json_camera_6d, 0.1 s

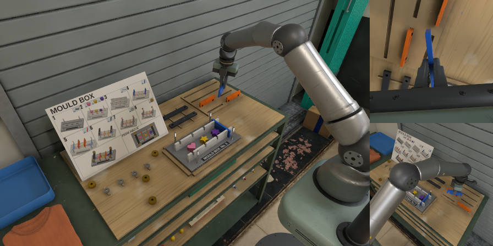R 189 -186 1239, -2 75 66, 91 29 -30, 7. Camera 807, 0 -77 -64
{"arm": {"position": [0.189, -0.186, 1.239], "rotation": [0.419, -0.595, 0.686, 0.908, 0.292, -0.302], "gripper": 0.007}}

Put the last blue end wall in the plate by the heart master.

{"arm": {"position": [0.167, -0.157, 1.191], "rotation": [0.247, -0.630, 0.736, 0.969, 0.172, -0.177], "gripper": 0.000}}
